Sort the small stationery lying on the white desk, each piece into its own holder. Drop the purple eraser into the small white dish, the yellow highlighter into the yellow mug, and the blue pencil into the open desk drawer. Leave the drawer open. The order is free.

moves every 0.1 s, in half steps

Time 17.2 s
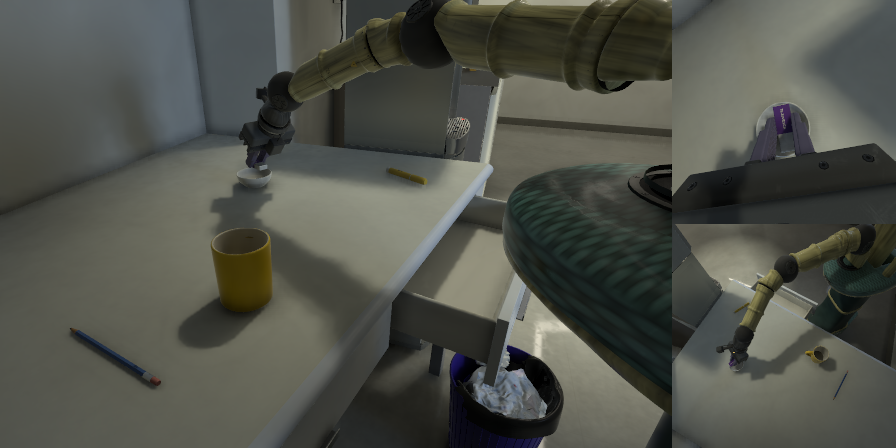C527 R456580487458578546573500568021e542506420

hold
R497514497
R493528496
R493532496
R497522500
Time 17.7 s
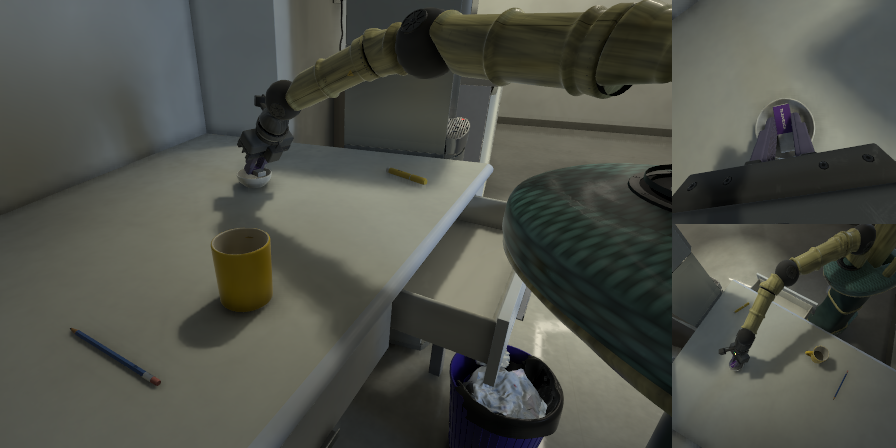C527 R455584487458578546573500568021e541510419

R500512500
hold
hold
hold
hold
R500500500500500500515
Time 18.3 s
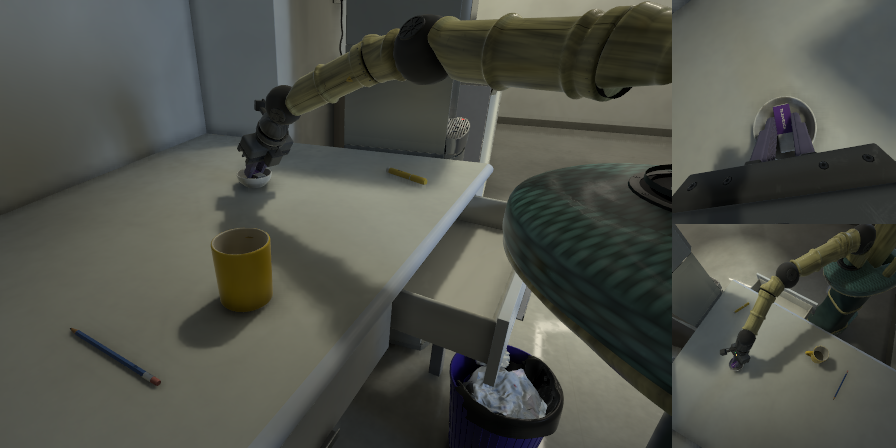C527 R455586487458578546573500568021e540511419

hold
hold
hold
R500494500
R501476498
R501454493
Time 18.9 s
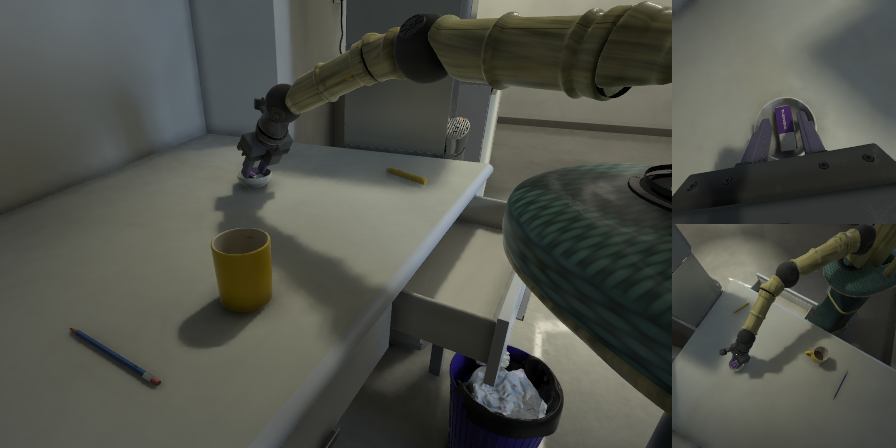C527 R455584487458578546573500568036e540510419

R496436471500498500500
R493434442498496499500
R490446417498494499500e498396480
R487466402500494500500e485404467
R485484395500496500500e479420460
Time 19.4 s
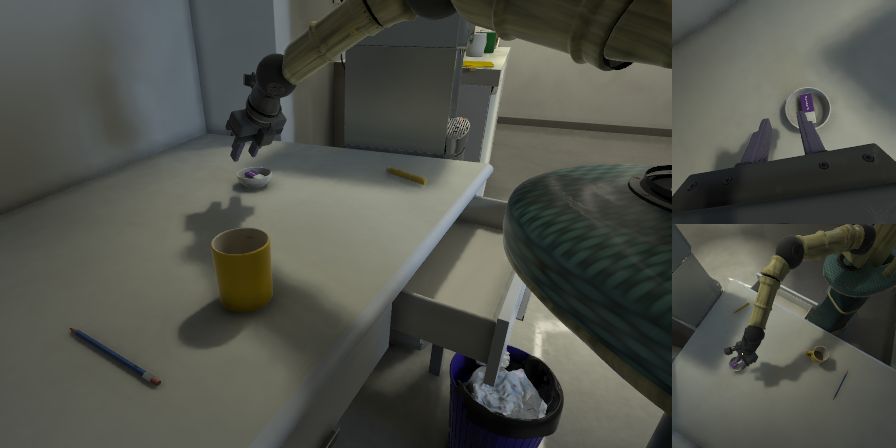C527 R452570470456578544571500571036e541486415

R485494392498494499500e473434454
R486498393498494499500
R485500392498494499500
R485502392498494499500
R486504393498496499500
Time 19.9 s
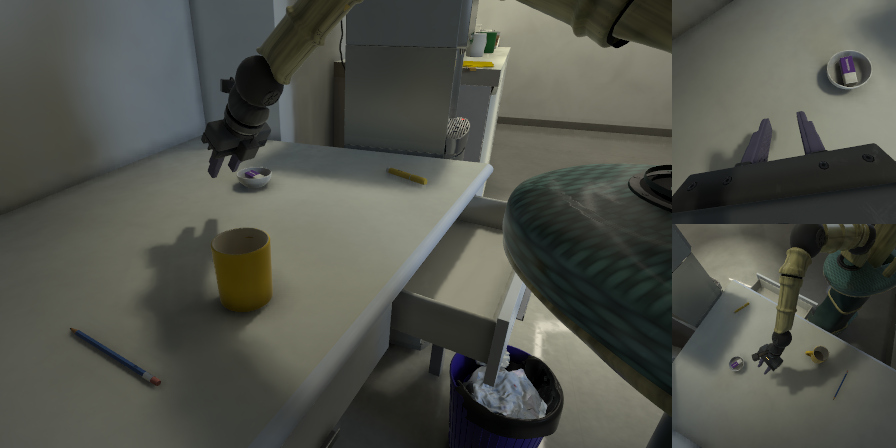C527 R448570441454579541566500575036e533472403

R486504391498496499500
R485502392500494500500
R485502392500494500500
R485502392498494499500
R485502392498494499500
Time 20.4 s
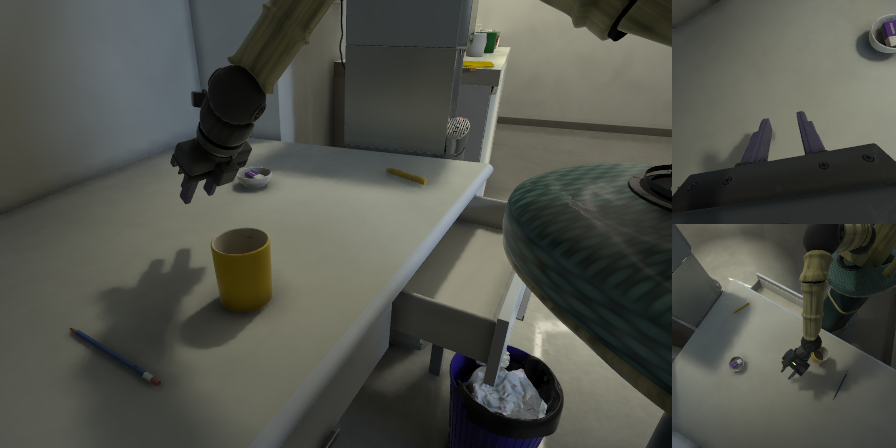C527 R444570412453579538563500578036e527467393

R485502392500494500500
R486504393500494500500
R485504392498494499500
R485504392498494499500
R485502392500494500500
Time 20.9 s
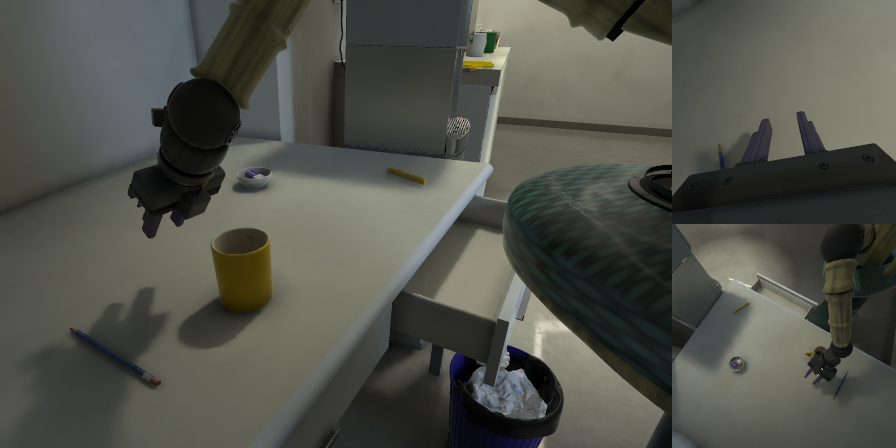C527 R440571383451580535558500581036e519467382

R485506392500494500500
R486510393498494499500
R485516395498494499500
R486526401500494500500
R487540415500494500500
